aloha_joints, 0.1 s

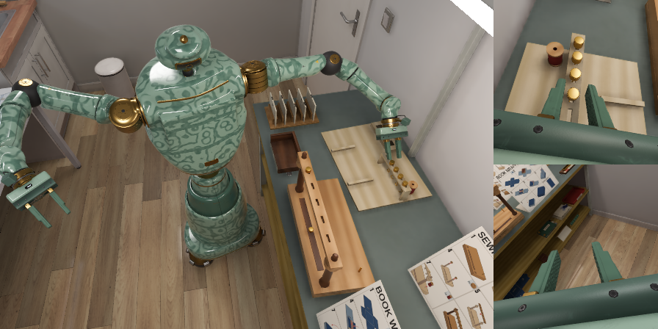R joints 64 126 -58 115 -43 49 -64, 363 -495 393, 77 36 -53, 42 -91 0, 46. L joints 107 88 -137 57 -24 49 -102, 431 689 122, 72 -18 -67, -25 -97 -1, 30. Torso joints 376. Base. Camera 995 -154 1173, -58 21 -79, 39 92 -4
[1.872, 1.530, -2.397, 1.000, -0.413, 0.864, -1.785, 0.27, 1.121, 2.200, -1.009, 2.001, -0.754, 0.863, -1.112, 0.42, 0.376, 0.000, 0.000, 0.000]

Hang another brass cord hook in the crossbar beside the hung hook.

[1.828, 1.506, -2.407, 0.981, -0.332, 0.858, -1.834, 0.27, 1.120, 2.200, -1.008, 2.001, -0.754, 0.863, -1.111, 0.42, 0.376, 0.000, 0.000, 0.000]
